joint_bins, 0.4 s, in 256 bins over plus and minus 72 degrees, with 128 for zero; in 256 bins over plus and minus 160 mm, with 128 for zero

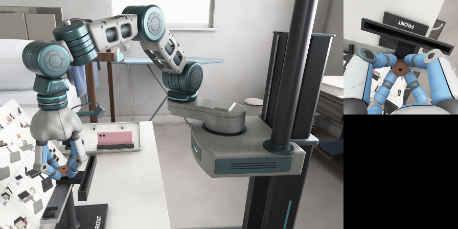R joints 30 -77 40 71 0 69 -18, 532 263 193, 0 0 -100, 43 90 0, 24, tips 0 -23 155, 22 0 156, 0 20 155, -21 0 156. Torso joints 585. Base. Camera 324 803 533, -9 -93 -35, -100 9 2

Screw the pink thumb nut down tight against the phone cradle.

128 129 127 129 127 127 145 15 128 128 128 128 128 128 128 128 128 129 128 128 128 128 128 128
